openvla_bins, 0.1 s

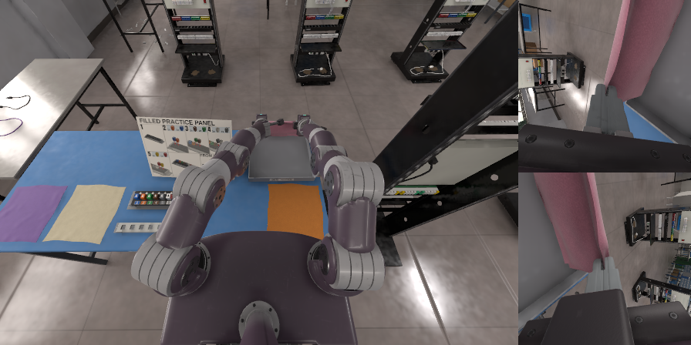R 206 -256 991, -1 -36 93, -1 -93 -36, 3. L 10 -262 989, -1 -38 93, 0 93 38, 2. Base. Camera 854, 0 -52 -86

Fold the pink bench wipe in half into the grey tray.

128 128 128 128 128 128 3 128 128 128 128 128 128 7 128 128 128
